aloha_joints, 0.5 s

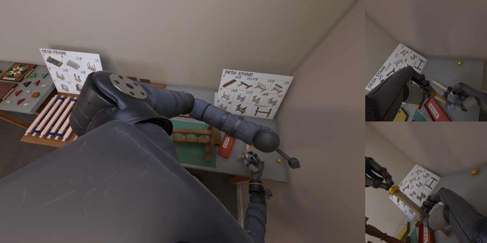R joints 7 -2 -8 45 127 -52 -52, 482 4 92, 11 99 0, 99 -11 0, 10, tips 16 28 124, 24 54 125, 7 52 125, -10 43 56, -22 42 51. L joints 40 18 -70 105 7 -91 75, 491 13 220, 2 0 -100, -100 -9 -2, 0, tips 16 -41 124, 23 -51 124, 6 -51 125, -10 -40 65, -21 -39 59. Torso joints 912. Base. Head 54 61. Camera 88 52 802, 28 39 -88, 81 -59 0
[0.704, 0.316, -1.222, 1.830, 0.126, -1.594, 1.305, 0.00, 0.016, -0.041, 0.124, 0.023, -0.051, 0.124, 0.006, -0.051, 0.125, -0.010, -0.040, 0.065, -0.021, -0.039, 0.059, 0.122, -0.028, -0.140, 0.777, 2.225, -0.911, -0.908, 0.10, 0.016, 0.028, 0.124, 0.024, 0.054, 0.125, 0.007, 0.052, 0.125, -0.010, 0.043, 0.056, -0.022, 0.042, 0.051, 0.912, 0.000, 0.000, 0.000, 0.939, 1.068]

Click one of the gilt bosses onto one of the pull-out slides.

[0.676, 0.326, -1.233, 1.793, 0.103, -1.540, 1.311, 0.00, 0.016, -0.048, 0.122, 0.023, -0.049, 0.124, 0.006, -0.048, 0.124, -0.010, -0.041, 0.060, -0.021, -0.040, 0.054, 0.127, -0.028, -0.140, 0.767, 2.223, -0.911, -0.911, 0.00, 0.013, 0.036, 0.122, 0.023, 0.051, 0.124, 0.006, 0.047, 0.123, -0.010, 0.043, 0.055, -0.022, 0.042, 0.051, 0.911, 0.000, 0.000, 0.000, 0.938, 1.068]
